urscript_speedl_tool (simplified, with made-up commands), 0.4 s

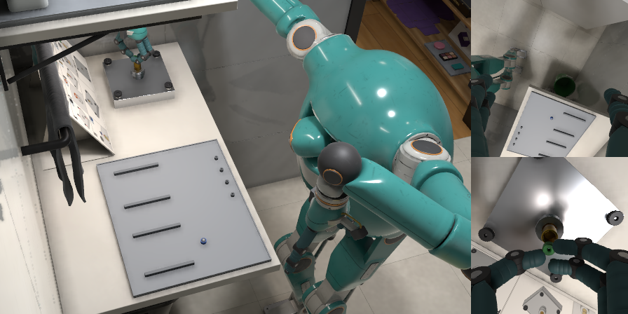R -218 1244 1515, 1 100 1, 85 0 -52, 4, tips 0 -13 130, 12 11 131, -12 6 130. L 222 1030 727, 1 100 0, -76 1 -65, 126, tips 0 75 145, 12 -74 147, -12 -74 147. Base. Camera 1350, 5 74 68, 100 -6 0

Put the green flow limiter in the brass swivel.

right: speedl(in_tool([0.006, 0.001, 0.011, 0.00, 0.00, 0.00]), a=5)
right: rq_move(254)
right: set_thumb([0.000, 0.000, 0.000])
right: set_index([0.000, 0.000, 0.000])
right: set_middle([0.000, 0.000, 0.000])
left: speedl(in_tool([0.000, 0.000, 0.000, 0.00, 0.00, 0.00]), a=5)
left: rq_move(0)
left: set_thumb([0.000, 0.000, 0.000])
left: set_index([0.000, 0.000, 0.000])
left: set_middle([0.000, 0.000, 0.000])
set_base([0.000, 0.000, 0.000])
